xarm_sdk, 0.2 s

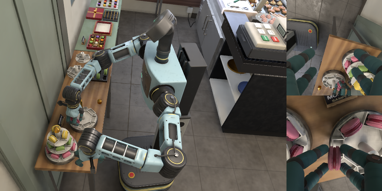R 489 56 96, 0 -1 -100, -46 -89 1, 17, tips 18 -16 131, 19 17 131, -19 17 131, -19 -17 131. L 411 374 241, 2 -21 -98, 99 11 0, 63, tips 19 40 131, 19 -40 131, -19 -40 131, -19 40 131. Base. Camera 378 896 1203, -19 -66 -73, -98 16 11
right.set_servo_cartesian([489.1, 56.4, 95.9, 179.5, -0.2, -27.3])
right.set_gripper_position(132)
right.move_thumb(18.4, -16.4, 131.1)
right.move_index(18.6, 17.1, 130.9)
right.move_middle(-18.6, 16.6, 130.9)
right.move_ring(-18.6, -16.8, 131.1)
left.set_servo_cartesian([410.9, 373.7, 241.1, 179.9, 11.9, 96.5])
left.set_gripper_position(483)
left.move_thumb(18.5, 39.8, 131.0)
left.move_index(18.6, -39.8, 131.5)
left.move_middle(-18.6, -39.8, 131.5)
left.move_ring(-18.6, 39.6, 131.3)
base.move(0.0, 0.0, 0.0)

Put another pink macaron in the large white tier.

right.set_servo_cartesian([481.5, 49.9, 90.2, 179.7, 0.1, -27.3])
right.set_gripper_position(18)
right.move_thumb(18.4, -13.9, 129.5)
right.move_index(18.6, 12.8, 129.5)
right.move_middle(-18.6, 13.2, 129.4)
right.move_ring(-18.6, -12.4, 129.5)
left.set_servo_cartesian([411.2, 373.3, 241.1, 179.9, 11.9, 96.5])
left.move_thumb(18.5, 39.7, 131.4)
left.move_index(18.6, -40.2, 131.5)
left.move_middle(-18.6, -40.2, 131.5)
left.move_ring(-18.6, 40.0, 131.4)
base.move(0.0, 0.1, 0.0)
